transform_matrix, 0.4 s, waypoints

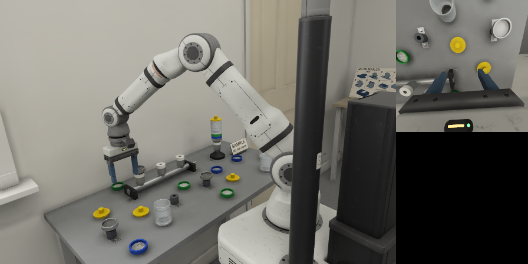R 550 301 139, 0 0 -100, -14 99 0, 76. Base. Camera -382 613 585, 78 -54 -30, -58 -81 -6
matrix: -0.990 -0.144 -0.001 0.550 -0.144 0.990 -0.004 0.301 0.002 -0.004 -1.000 0.139; gripper: 0.076
base: 0.000 0.000 0.000

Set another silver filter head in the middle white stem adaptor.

matrix: -0.990 -0.144 -0.005 0.447 -0.144 0.990 -0.001 0.402 0.005 0.000 -1.000 0.120
